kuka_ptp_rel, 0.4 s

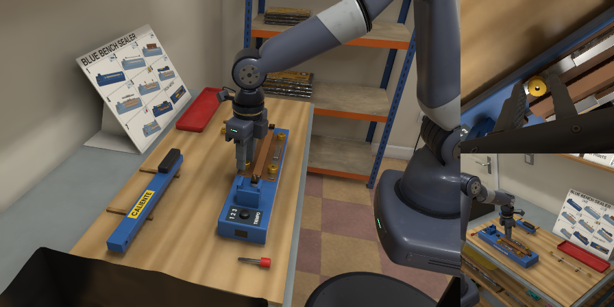R joints -11 34 86 0 61 -152, 506 87 950, -1 0 -100, -30 -96 0, 31. Torso joints 488. Base. Camera 381 759 1408, 20 -82 -54, -97 -25 2

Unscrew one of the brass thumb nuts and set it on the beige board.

PTP_REL {A1 0.07, A2 -0.26, A3 0.10, A4 0.26, A5 0.03, A6 51.28}
